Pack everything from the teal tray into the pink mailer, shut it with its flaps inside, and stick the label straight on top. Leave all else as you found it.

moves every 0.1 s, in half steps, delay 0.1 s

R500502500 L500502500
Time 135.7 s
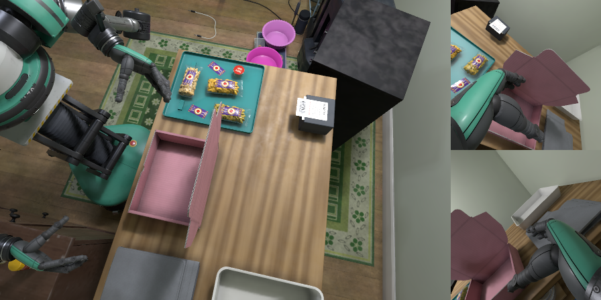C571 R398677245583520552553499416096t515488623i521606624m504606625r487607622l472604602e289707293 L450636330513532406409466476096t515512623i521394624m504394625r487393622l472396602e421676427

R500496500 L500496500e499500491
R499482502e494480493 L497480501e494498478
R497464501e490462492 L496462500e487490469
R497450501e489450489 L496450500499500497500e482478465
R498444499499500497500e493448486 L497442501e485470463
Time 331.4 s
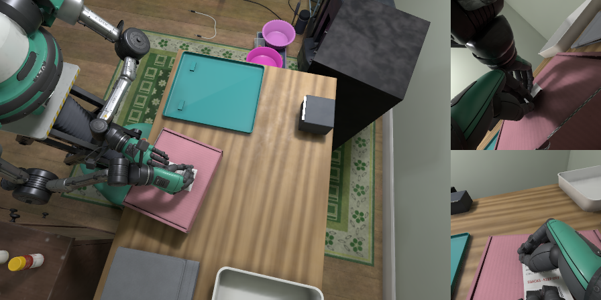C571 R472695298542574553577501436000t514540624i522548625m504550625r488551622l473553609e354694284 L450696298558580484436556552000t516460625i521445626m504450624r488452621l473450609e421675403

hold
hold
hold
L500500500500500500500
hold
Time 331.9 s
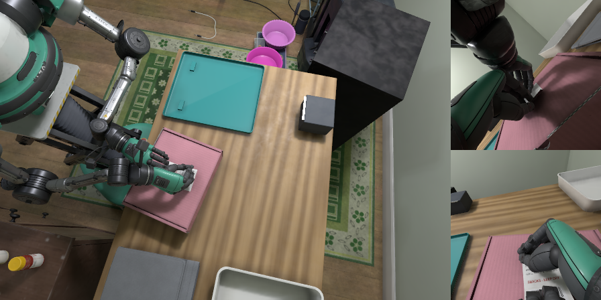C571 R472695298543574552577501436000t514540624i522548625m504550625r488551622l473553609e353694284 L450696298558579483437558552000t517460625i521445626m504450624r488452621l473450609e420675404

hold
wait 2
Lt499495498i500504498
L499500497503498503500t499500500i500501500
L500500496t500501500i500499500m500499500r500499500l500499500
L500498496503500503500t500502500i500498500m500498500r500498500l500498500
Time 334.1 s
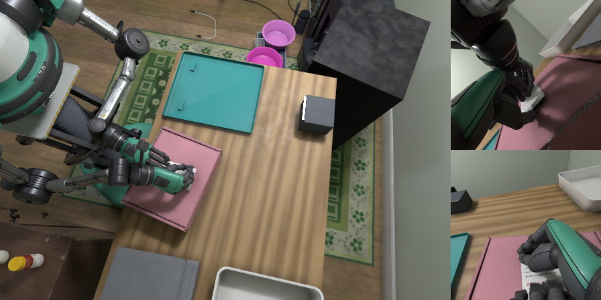C571 R472695298543574552577500436000t514540624i522548625m504550625r488551621l474552609e353694284 L447695299557580483434557549027t513477625i521434626m504435625r487435622l473433609e420676404

R499510502 L482496523490490504500t501499501i500501500
L505494536484488507500t501495500i500501500
L534488553482486506500t501495499e504498549
L559490561484488507500t501496499e510490560
L575496559487490505500e513484559
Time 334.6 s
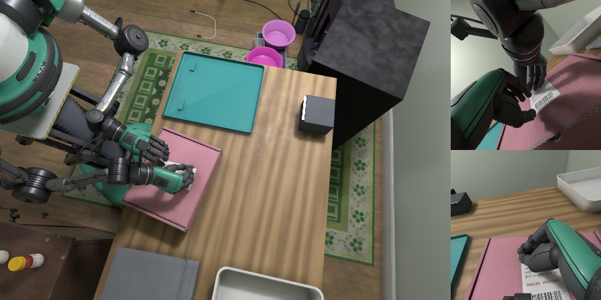C571 R472695298544573551576499436000t513540624i522548625m504550625r488550621l474552609e353694284 L452692308555581478427559535022t515472624i521435626m504435625r487435622l473433609e419677413

L572504545492494503500e511484548
L555512529
L531518515
L513522505
L504522502
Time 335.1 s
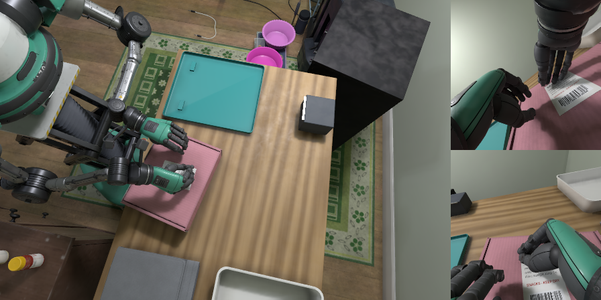C571 R472695298544573551576499435000t513540624i522548625m504550625r488550621l474552609e353694285 L463695315555581477426559531021t515471624i521435626m504435625r487435622l473433609e420675420

L501518498
L500512500
R500510500
Lt500503501
L503508499t500504501
Lt500505501
Lt500506501
R500512500
L502510501t500507502
R510512497 L502512501
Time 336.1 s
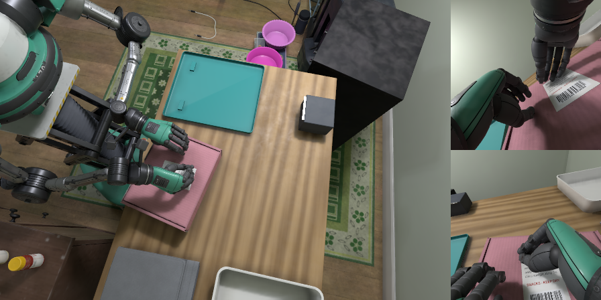C571 R472695298545573551576499435000t513540624i522548625m504550625r488550621l474552609e353694285 L463696315555580477426560531018t515469624i521435626m504435625r487435622l473433609e419675420

R515512495 Lt500508502
R504510500 L503512499
R488510504 Lt500510502
R474510506
R469512507 L503514499t501511502
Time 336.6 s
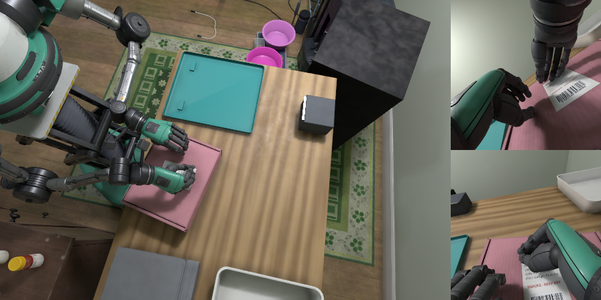C571 R472695299545573551576499435000t513540624i522548625m504550625r488550621l474552609e352694285 L463696315555580477426560531018t515468624i521435626m504435625r487435622l473433609e419675420

R469512507
R469512507 L503512499t501512502
R469514507i500502500
R467514506 Lt501513502
R469514507
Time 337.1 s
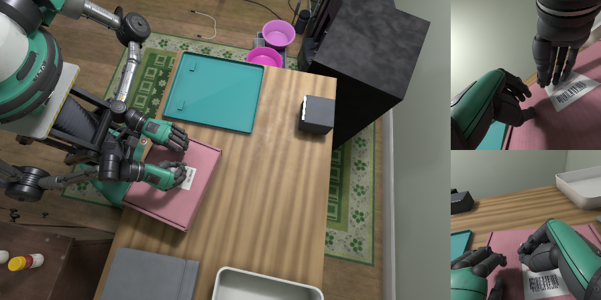C571 R464695301545573551576498435000t513540624i521548625m504550625r488551621l474553609e344695286 L463696315555580477426560531019t515469624i521435626m504435625r487435622l473433609e419675420

R469512507i501502500
R469510507 Lt501513501
R469512507i501503500
R469512507i500503500 L500512500t501514502
R468512509
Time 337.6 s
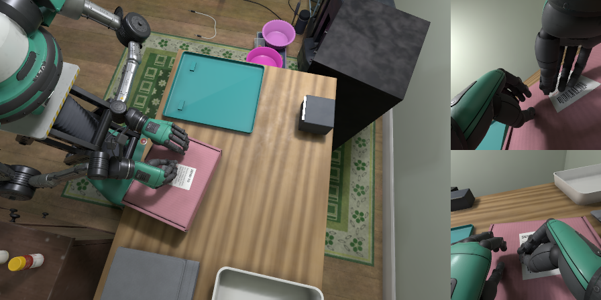C571 R456695303545573551576499435000t513540624i522549625m504550625r488551621l474553609e337695287 L464696315555580477426560531020t515470623i521435626m504435625r487435622l473433609e419675420

R468512509i500502500 L500512500
R471510508
R481510505
R491510501 Lt500514502
hold
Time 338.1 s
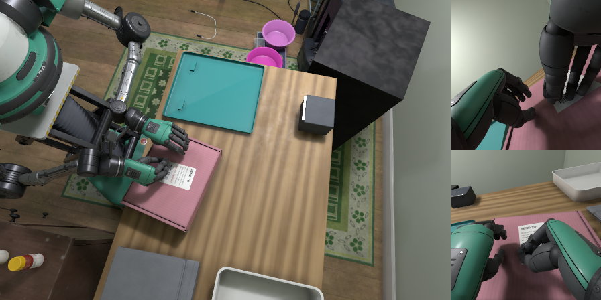C571 R451696304545573551576499435000t513540624i522549625m504550625r488551621l474553609e331694288 L464696315555580477426560531020t515470624i521435626m504435625r487435622l473433609e419675420

hold
R500504500 L500508500
R502498496 L503502499
R503488488501502503500 L506492500499498502500t500514502
R503476477500504500500t501503499i501503501 L509482504496496505500t500516501i500497500m500497500r500497500l500497500
R498470462500506500500t500497500i501509502m499506501r500506501l498506501 L513474512490494509500t499518500i500492500m500491500r500491500l500491500
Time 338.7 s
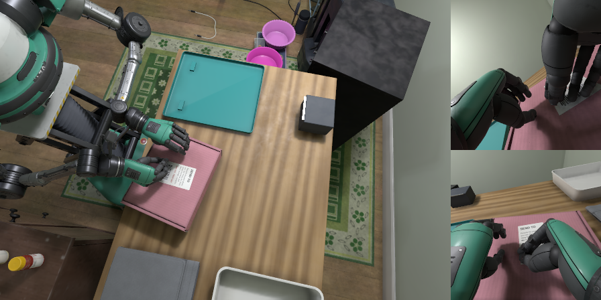C571 R451693302545573551576500434000t514540624i522549625m504550625r488551622l473553609e333694287 L465693315554581477425559529033t516482626i521434626m504435625r487434622l473432609e420675420

R493470443500510500500t500485501i502521503m500512501r500512500l498516501 L518468518484490513500t499510499i500491500m500490500r500490500l500490500
R487472426502514501500t500477501i502523501m500520501r500523501l499519500 L520470525478486517500t500497499
R484476411501516498500t501481500i500522500m500515499r500517500 L522476531476484521500t500491499
R483480404501516498500i498510497m500513499r500512499l501509499 L522480535474484522500e498496525
R481480404501518498500i498506498r500504499l501506499 L523480538474484522500e498494527
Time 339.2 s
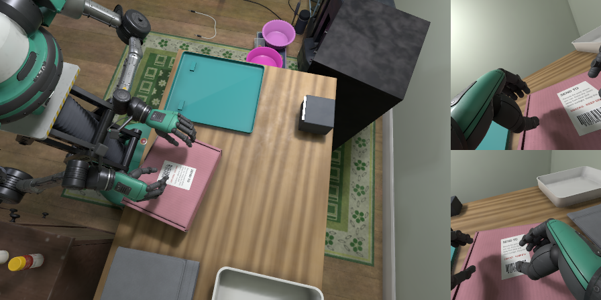C571 R449686286550573547569500427037t514519624i523573627m504569625r487573622l472572610e332693283 L469687321546583468415551512045t515485625i521426626m504425625r487424622l473423609e419674425

R481482404500518500500t500499500i499502499 L523480538474482522500t500498500e495496524
R481482408500518500500 L522480535474482522500
R484486418500516500500t500501500l500501500 L518484531477486519500
R487488432500512500500i500499500 L515488526481488514500
R492492451500508500500t501501500 L512492518487492510500
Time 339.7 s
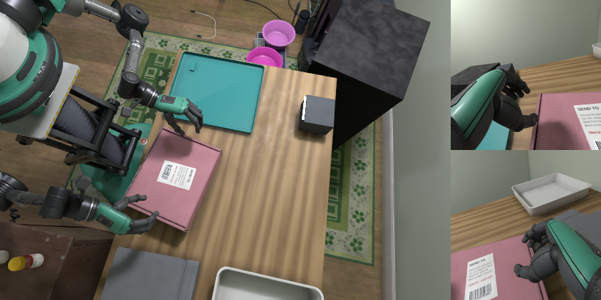C571 R445681263557572540557500418043t514517624i521576626m504575625r487575622l472577609e331691278 L474682329536582455407536491042t515482625i521425626m504425625r487424622l473422609e417674430

R495496470500506500500 L508494512491494507500
R497498486 L504498506
R498500495500502500500
hold
hold
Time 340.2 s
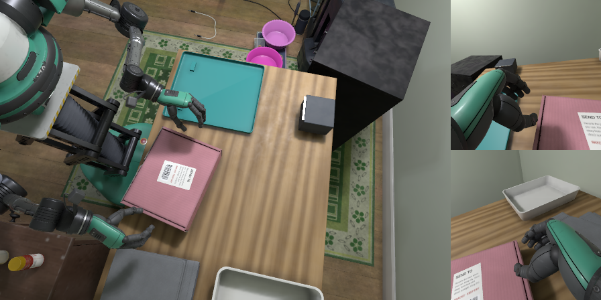C571 R443680257558572538554500416042t515518624i521575626m504575625r487575622l472578609e331691277 L475680331534581452406531485042t515482625i521425626m504425625r487424622l473422609e417674431

hold
hold
hold
L498504499
hold
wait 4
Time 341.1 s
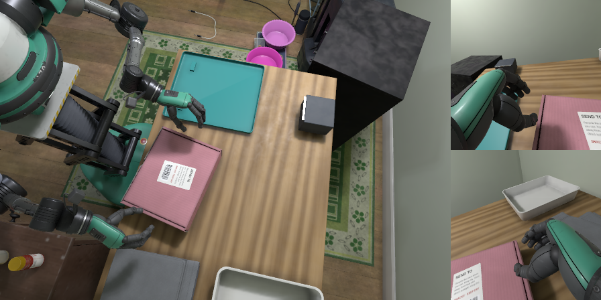C571 R443680257558572538554500416042t515518624i521575626m504575625r487575622l472578609e331691277 L475680331534581452406531485042t515482625i521425626m504425625r487424622l473422609e417674431

hold
hold
hold
hold
hold
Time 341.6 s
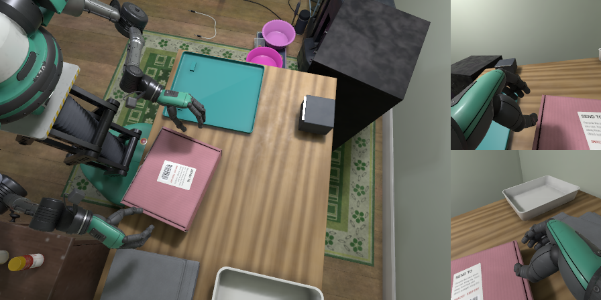C571 R443680257558572538554500416042t515518624i521575626m504575625r487575622l472578609e331691277 L475680331534581452406531485042t515482625i521425626m504425625r487424622l473422609e417674431

done
